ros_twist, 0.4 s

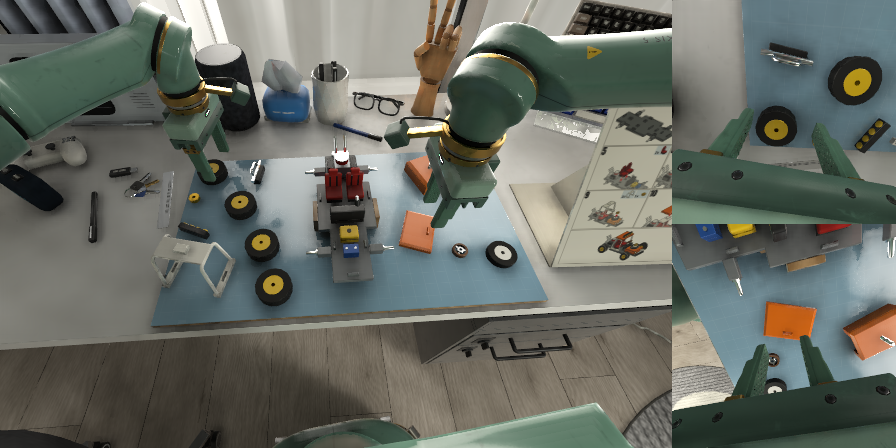R 457 -210 95, 1 1 -100, 100 -9 1, 38. L 662 152 61, 0 0 -100, -96 26 0, 70. Base. Head -9 56. Camera 212 -12 457, 55 -9 -83, -16 -99 0

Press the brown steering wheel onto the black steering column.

right_twist: {linear: {x: -0.084, y: -0.115, z: -0.121}, angular: {x: 0.00, y: 0.00, z: 0.00}}
right_gripper: {position: 0.038}
left_twist: {linear: {x: 0.000, y: 0.000, z: 0.000}, angular: {x: 0.00, y: 0.00, z: 0.00}}
left_gripper: {position: 0.070}
cmd_vel: {linear: {x: 0.000, y: 0.000}, angular: {z: 0.000}}
head: {pan: 0.00, tilt: 0.00}
